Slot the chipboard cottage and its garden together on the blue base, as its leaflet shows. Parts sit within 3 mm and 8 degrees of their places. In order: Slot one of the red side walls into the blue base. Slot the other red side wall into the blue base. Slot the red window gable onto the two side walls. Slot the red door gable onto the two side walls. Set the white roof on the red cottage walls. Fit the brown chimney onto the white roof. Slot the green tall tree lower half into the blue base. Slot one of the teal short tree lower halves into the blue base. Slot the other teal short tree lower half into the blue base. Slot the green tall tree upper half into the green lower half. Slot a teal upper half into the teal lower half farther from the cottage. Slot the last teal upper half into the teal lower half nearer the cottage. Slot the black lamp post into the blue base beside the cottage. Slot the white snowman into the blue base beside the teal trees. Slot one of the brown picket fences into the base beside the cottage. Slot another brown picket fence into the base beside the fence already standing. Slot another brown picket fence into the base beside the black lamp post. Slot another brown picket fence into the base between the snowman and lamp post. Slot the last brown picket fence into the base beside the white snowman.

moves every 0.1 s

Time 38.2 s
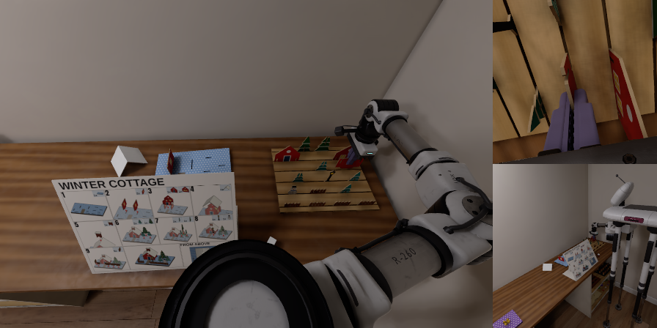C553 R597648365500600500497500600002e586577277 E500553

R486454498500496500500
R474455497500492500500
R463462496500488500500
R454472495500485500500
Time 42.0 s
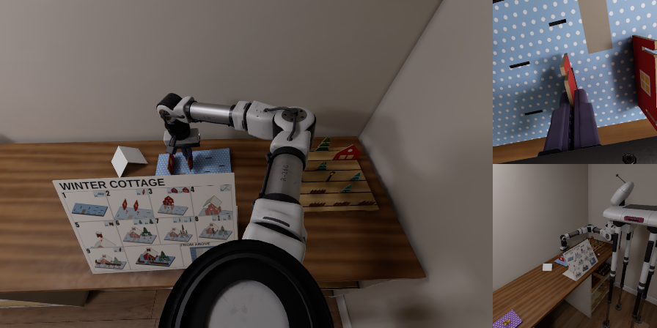C553 R448651372500600500401500490002e527579333 E500553

R500510500
R500510500501500501500
R500509500
hold
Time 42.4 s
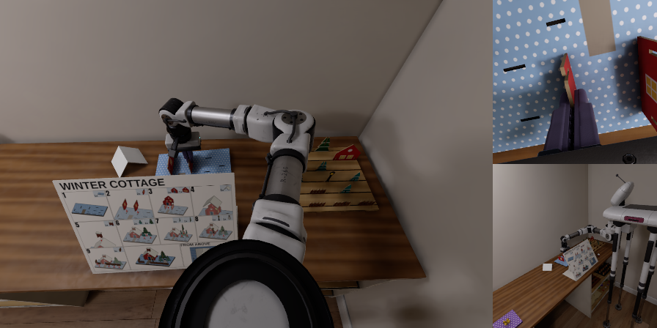C553 R448655372499600500401499489002e527581332 E500553

R500502500
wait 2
R500501500500500500516
R500500500
hold
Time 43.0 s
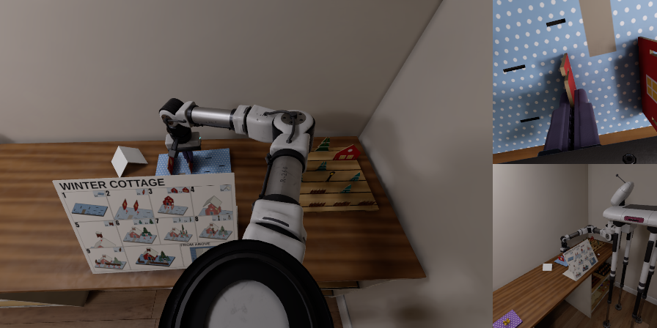C553 R448655372500600500401500489009e527581332 E500553

hold
hold
hold
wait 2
R500487500
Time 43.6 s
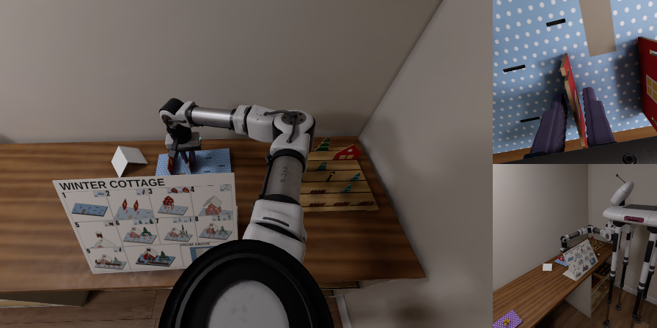C553 R448655372500600500401500489018e527581332 E500553

R502475500500501500500
R510468501500504500500
R522469502500507500500
R538475502500512500500
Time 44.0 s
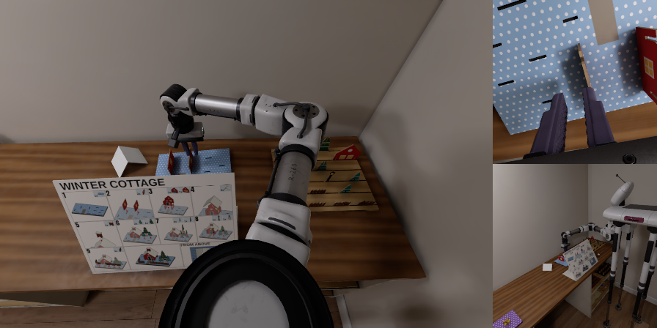C553 R454642372500600500400500496018e532575331 E500553

R550481502500515500500
R557487502500518500500
R558491503500518500500e542496476
R559494503500518500500e539500475
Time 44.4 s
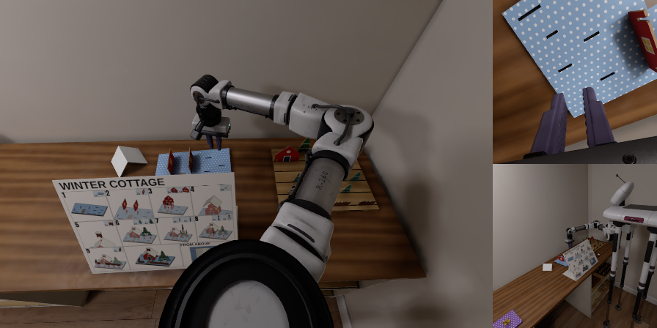C553 R477637373499600501402499521018e549570323 E500553

R559495503499518499500
R559495503499519499500
R559497502500519500500
R559497503500519500500
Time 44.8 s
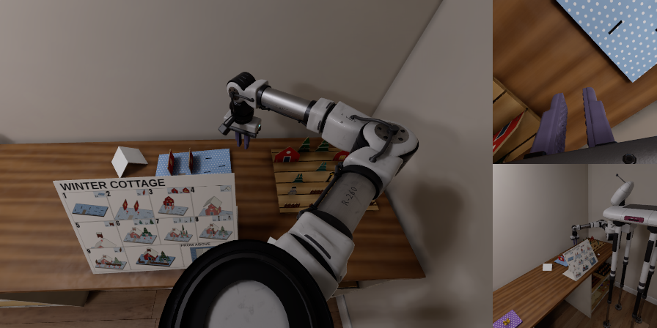C553 R502636374500600501411499546018e564570311 E500553

R558497503500518500500
R558497503500518500500
R559497502500519500500
R559497502500519499500
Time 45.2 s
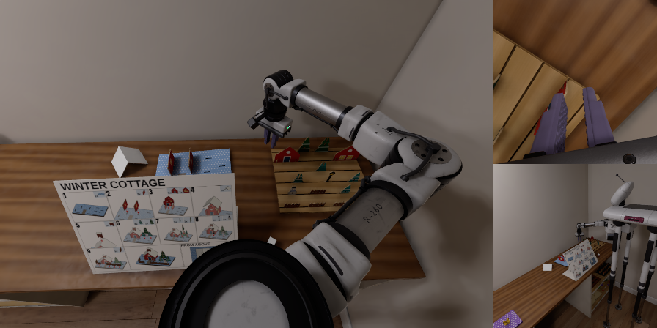C553 R527634375499600501427499569018e574569300 E500553

R559497503499518499500
R559497503499518500500
R559497503500519500500
R558498503500519500500
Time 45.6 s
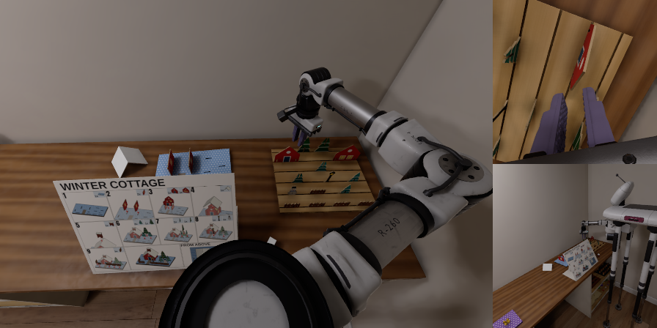C553 R551633376500600500448500585018e579568291 E500553

R558498503500518499500
R559499502500518499500
R559498502500518500500
R558499503500518500500e502506496
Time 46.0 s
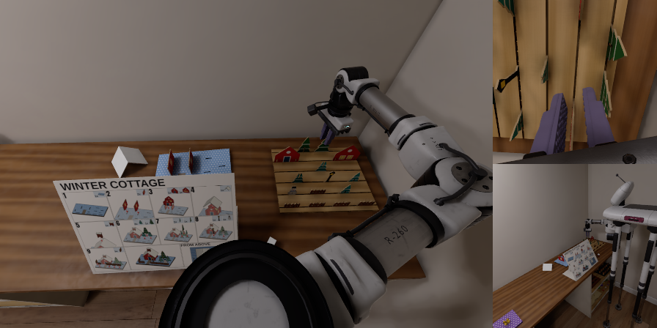C553 R576632376499600500472500596018e581568287 E500553

R556500503500518500500
R551502503500516499500
R544503502500514499500
R531505502500510499500
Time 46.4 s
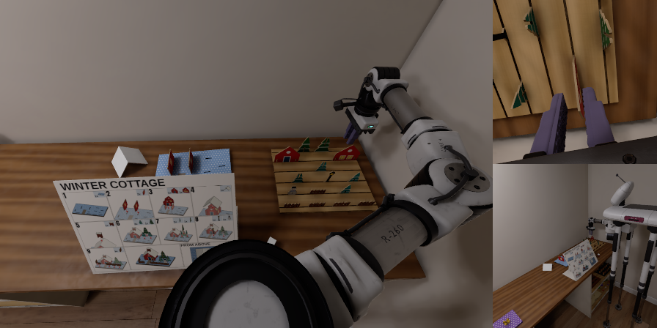C553 R596633377500600500494500600018e581570288 E500553

R521506501500507500500
R511505501
hold
hold
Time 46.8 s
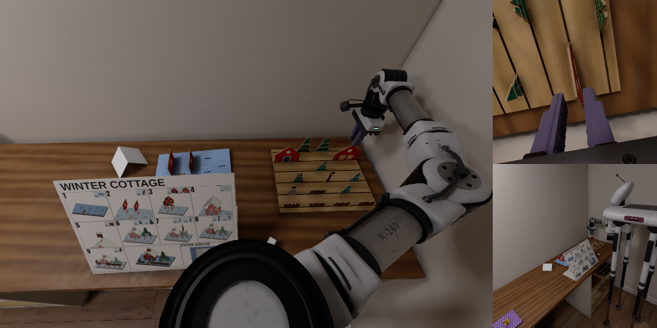C553 R600635377499600500498500600018e580572290 E500553

hold
hold
R500509501
R500519501
R499526500500501500500
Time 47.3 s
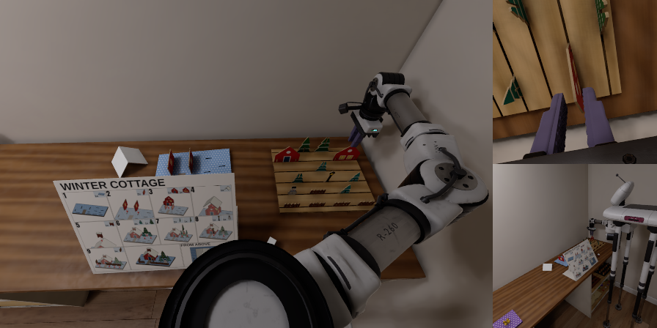C553 R600638378500600500498500600018e580573290 E500553

R499526500
R500519500
R500510500
hold
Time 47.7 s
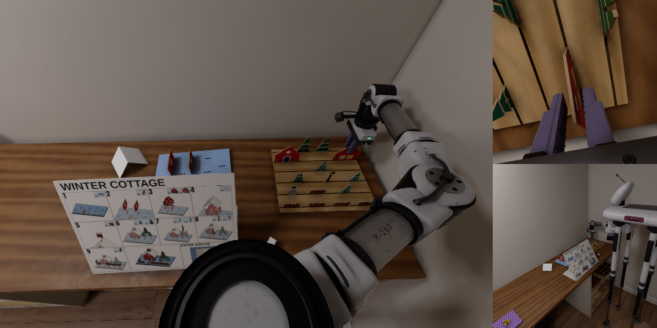C553 R600646377500600500499500600018e579577290 E500553

hold
hold
R500500500500500500482
hold
hold
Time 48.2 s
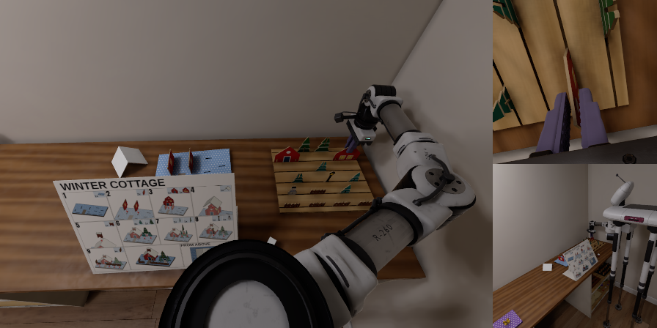C553 R600646377500600500499500600011e579577290 E500553

hold
hold
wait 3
R500488500
R497475501
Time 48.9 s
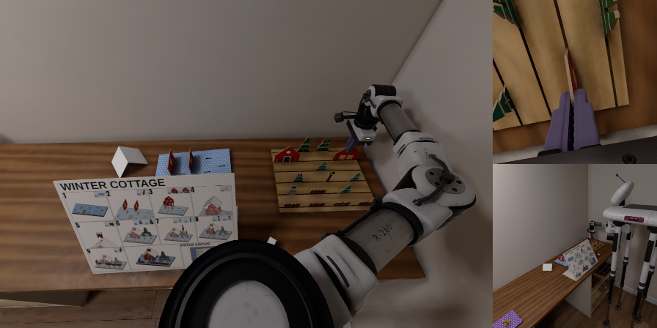C553 R600645377500600500499500600002e580577290 E500553

R486467503
R472468504500499500500
R457476506
R448485507500499500500
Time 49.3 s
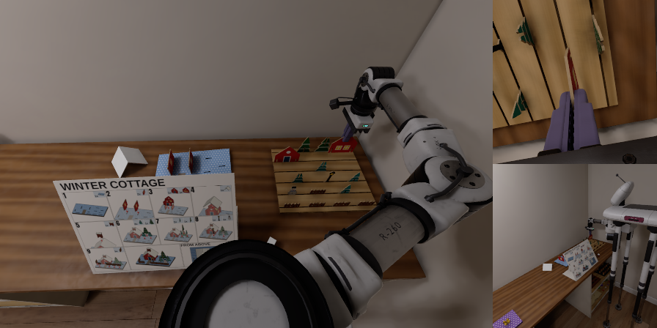C553 R589632379500600500498500600002e580570290 E500553

R442493508
R441496507500499500500
R442497506e493501511
R442497506500499500500
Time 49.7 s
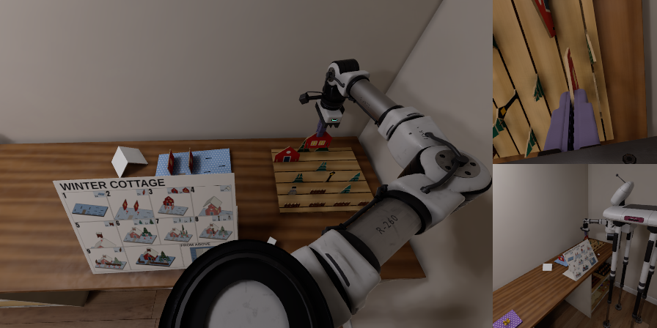C553 R565630382500600500497500600002e578568293 E500553

R442497505
R441496504500499500500
R441497503
R441497503500499501500
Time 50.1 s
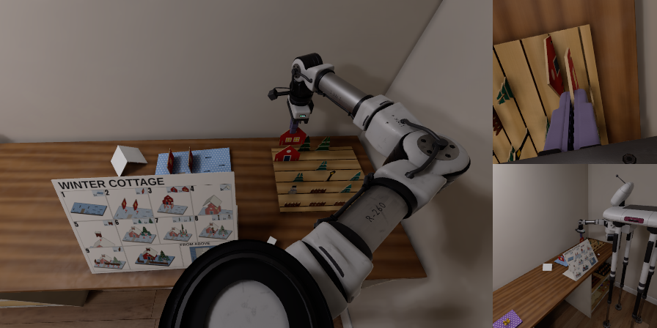C553 R541628384501600500496500600002e573566301 E500553

R442497503
R442497502500499500500
R441497501500498500500
R441498500
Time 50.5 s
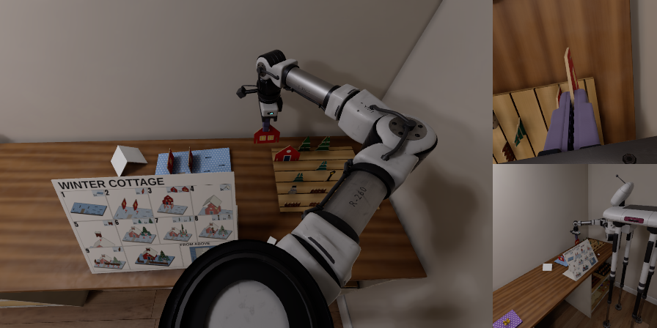C553 R519627385500600500494500600002e564565310 E500553

R441497499
R442497499500499500500
R442497499
R442497498500499500500
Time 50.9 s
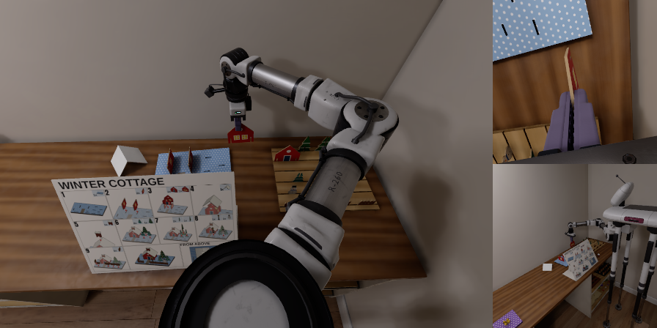C553 R492625385500600500492500600002e553564320 E500553

R441497497
R441497496500499500500
R442497496
R442497495500499501500
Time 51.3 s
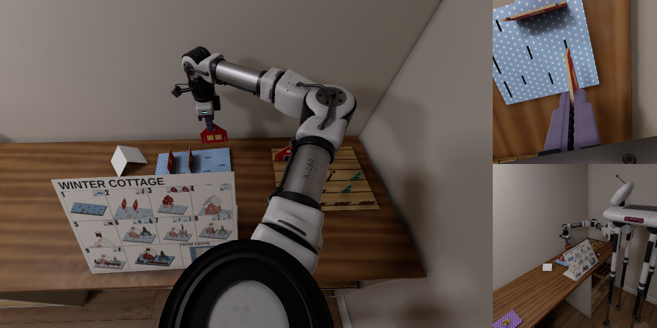C553 R467624384501600500491500600002e537563328 E500553

R442498494500499501500
R444499494
R450501494501499500500
R457504495
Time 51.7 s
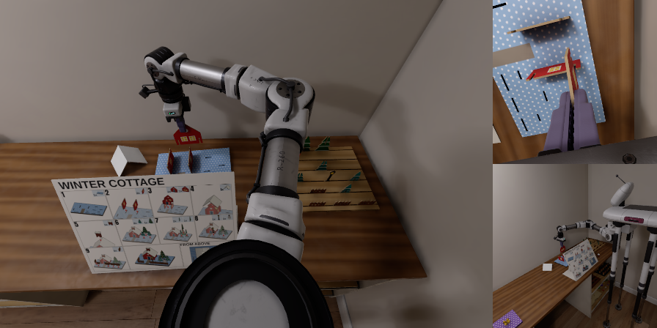C553 R444624382500600500490500600002e520563334 E500553

R470509496
R483511498
R493508499
R498503500
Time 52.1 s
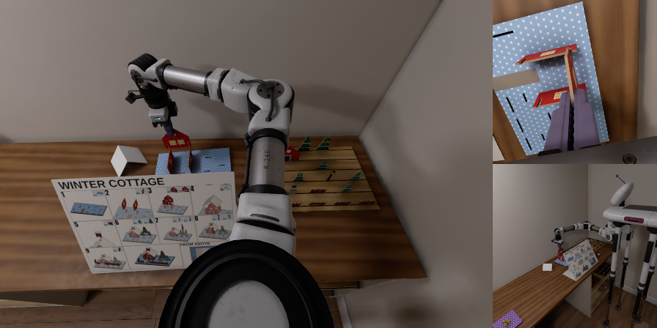C553 R435627381500600500490500599002e513565336 E500553

hold
hold
R500502500500499500500
R500505500
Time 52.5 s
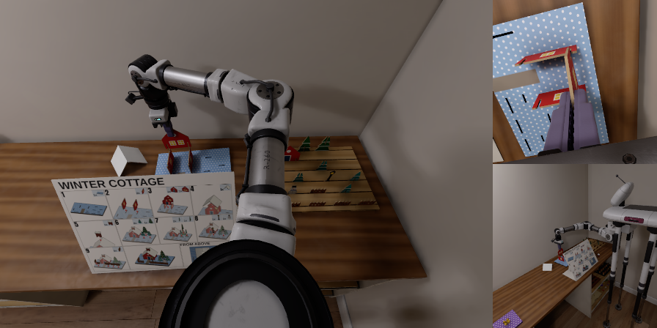C553 R435628381500600500489500599002e513565336 E500553

R500508500
R500510500
R500513500
R500516499
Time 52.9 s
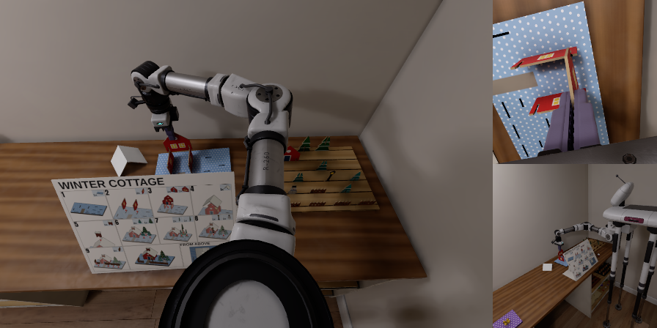C553 R435632381500600500489500599002e513567336 E500553

R500518500
R500518500
R500518500
R500517500
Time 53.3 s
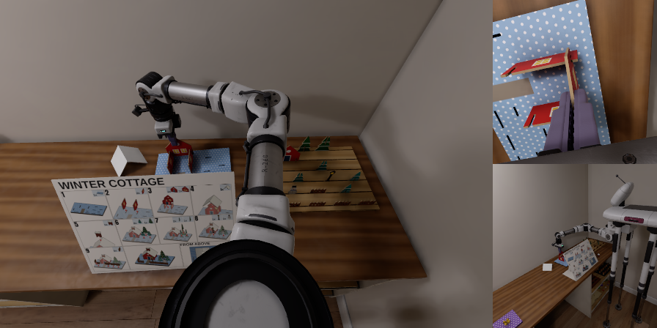C553 R435640381500600500489500599002e513571336 E500553

R500513500
R500509500
hold
R500501500
hold
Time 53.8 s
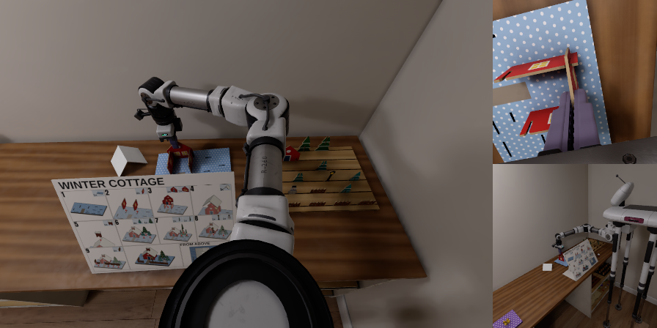C553 R435643381500600500489500599002e513573336 E500553

hold
R500500500500500500516
hold
hold
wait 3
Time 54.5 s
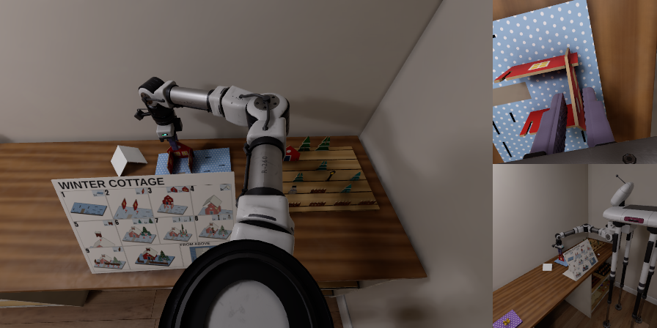C553 R435643381500600500489500599018e513573336 E500553

hold
hold
hold
R500488500
R501476500
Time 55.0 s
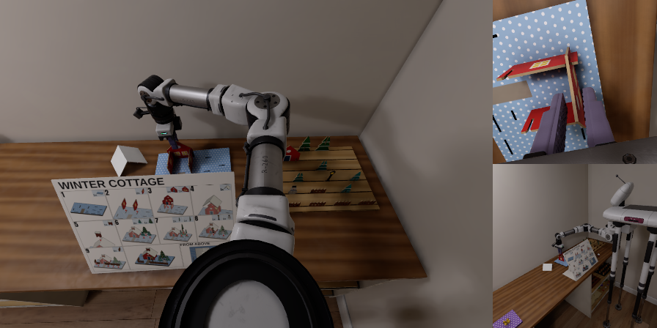C553 R435642381500600500489500599018e513572336 E500553

R506468500e508487498
R513469499
R530475499500501500500
R544482499
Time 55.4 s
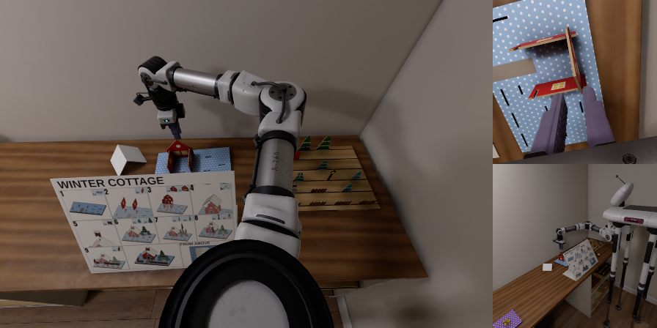C553 R444628380500600501490499599018e519565335 E500553

R554490498499502500500
R556494498
R556498499500501500500
R555499499500501500500
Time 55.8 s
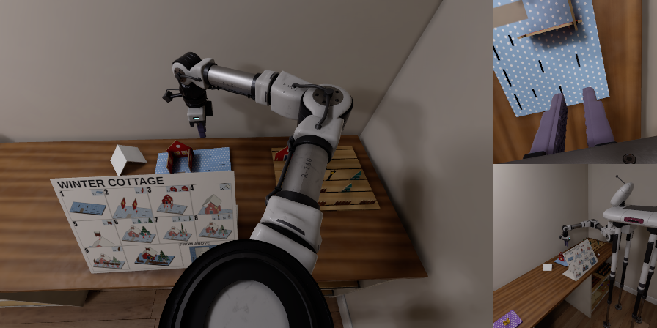C553 R467625380499600501491499600018e538563328 E500553

R555500498500502500500
R556501498
R556502499499502499500
R555503499
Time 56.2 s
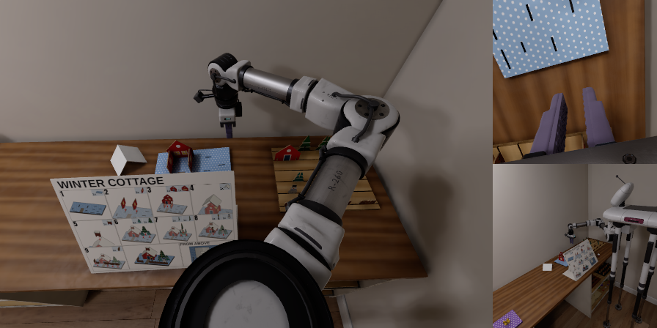C553 R490626379500600500494500600018e554563319 E500553

R555503498500501500500
R555503498500501500500
R556503498500502500500
R555504499
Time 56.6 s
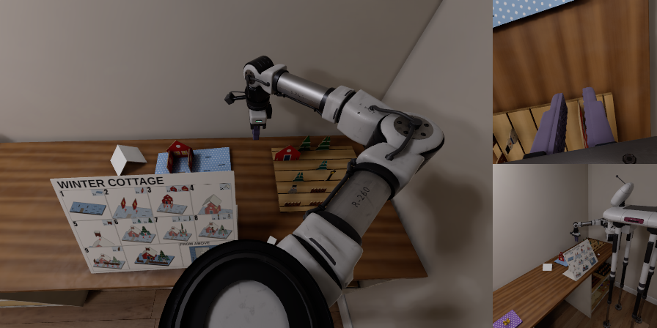C553 R513627378499600500496500600018e567563308 E500553

R555505499500502500500e521506477
R553505499e519505477
R547506498500501499500e515506481
R539507498500501499500e511504485
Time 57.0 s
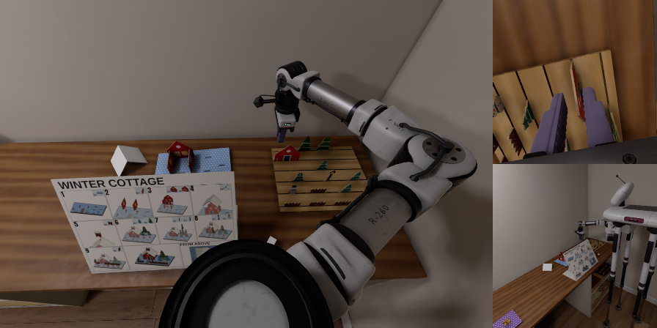C553 R534630377500600500497500600018e575566298 E500553

R528508499
R519507500
R509505500
hold
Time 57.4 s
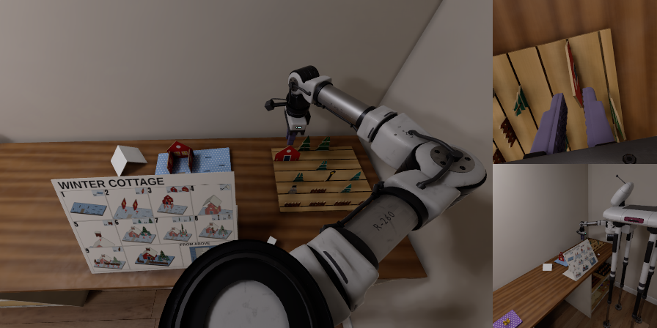C553 R541633377500600500498500600018e577567294 E500553

hold
hold
hold
R499509499
R498520498
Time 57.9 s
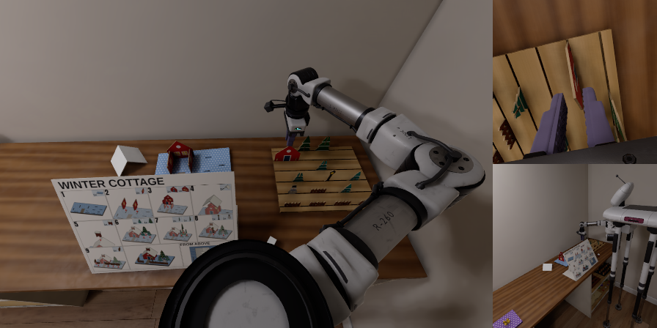C553 R540635376500600500498500600018e577568295 E500553

R498527499
R500527500
R500519500
R500510499
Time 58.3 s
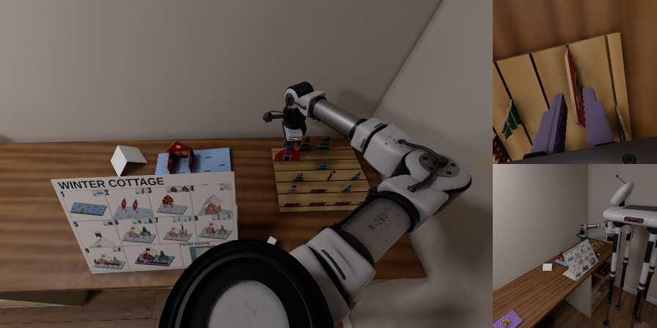C553 R540644376500600500498500600018e577573295 E500553

R500503500
hold
hold
R500500500500501500482
hold
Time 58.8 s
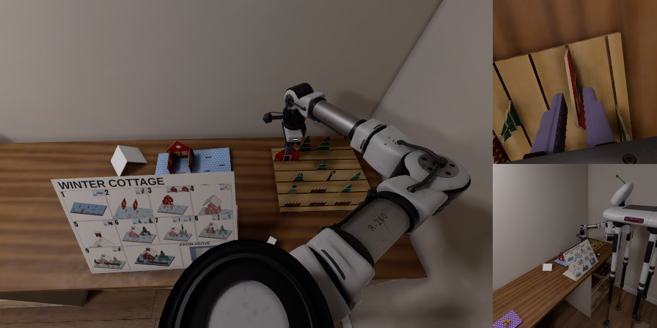C553 R540645376500600500498500600018e577573295 E500553

hold
hold
hold
hold
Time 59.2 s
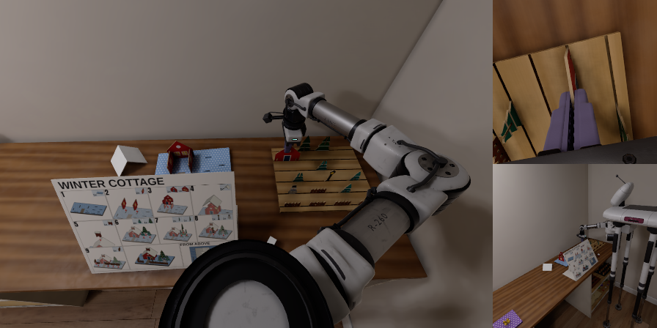C553 R540645376500600500499500600002e577573295 E500553

hold
hold
R499489500
R496479499
R482473497500499500500
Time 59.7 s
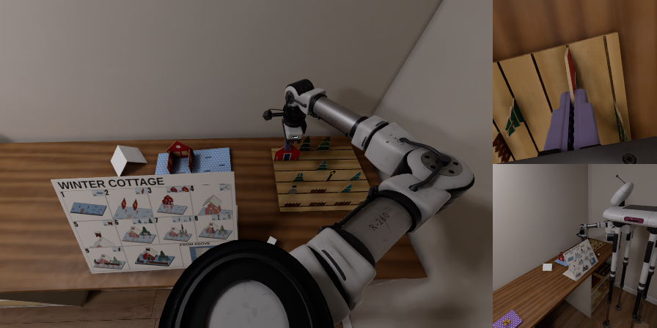C553 R540642376500600500499500600002e577571295 E500553

R465475495
R452479494499498500500
R447485493
R445488492500499500500
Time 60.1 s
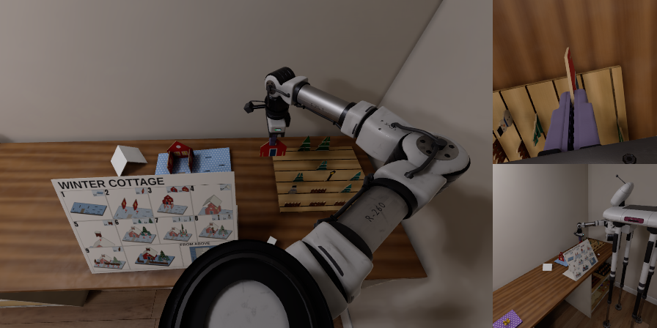C553 R522632374500600500497500600002e573566300 E500553

R444490492500498500500
R444492492
R444494493500498501500e477499524
R444494493e474500525
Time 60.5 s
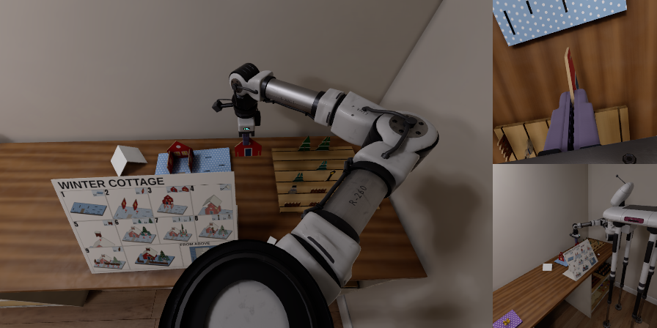C553 R499628371500600500494500600002e564563310 E500553

R443495492500499500500e471500526
R443495492500498500500
R444496492
R444496492
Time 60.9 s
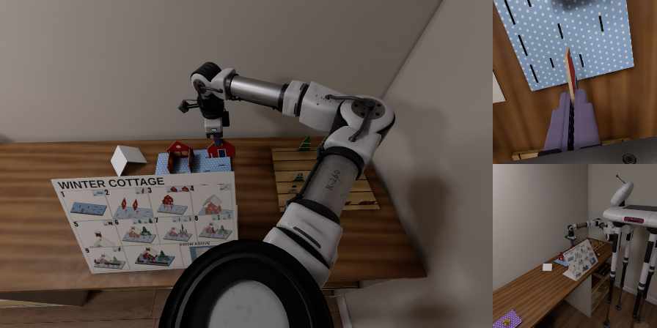C553 R475626368500600500492500600002e551563321 E500553

R444496492500499500500
R444497492500498500500
R446499493
R451500493500498501500
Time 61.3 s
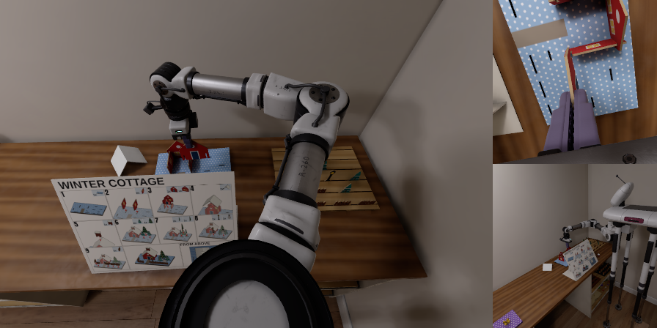C553 R452625365501600500491501600002e534562330 E500553

R459501494
R470504496
R480506497
R490504499
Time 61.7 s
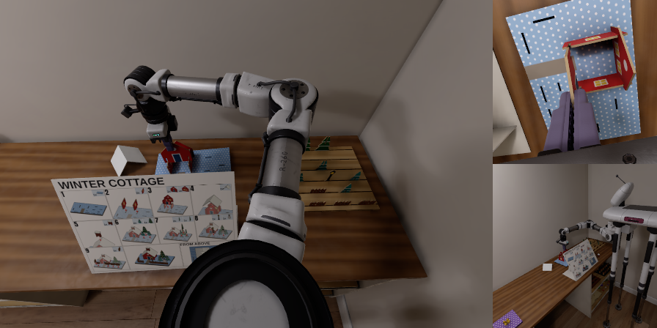C553 R438627363500600499489501599002e523563333 E500553

hold
hold
hold
R500502500
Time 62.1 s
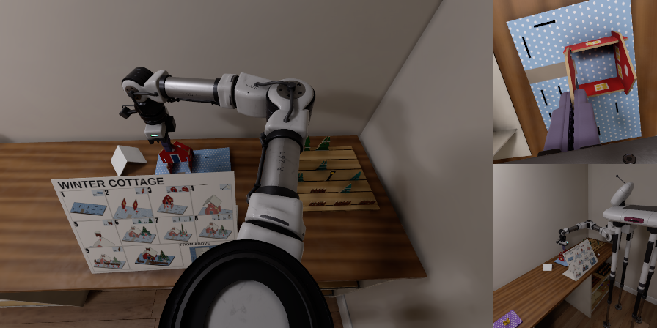C553 R437627363500600500489500599002e522563334 E500553

R500505500
R500508500
R500511500
R500514500501500500500
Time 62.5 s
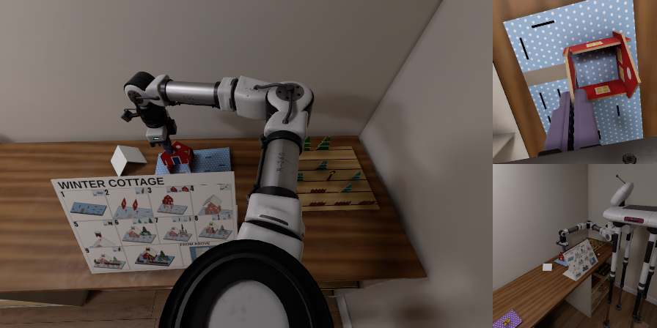C553 R437630363500600500489500599002e522565334 E500553

R500517500
R500518499
R500518499501500500500
R500518500
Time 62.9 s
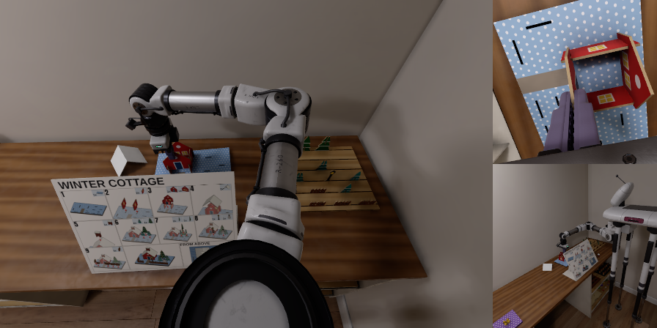C553 R437638363500600501489499599002e522568334 E500553

R500517500
R500513500
R500509500
hold
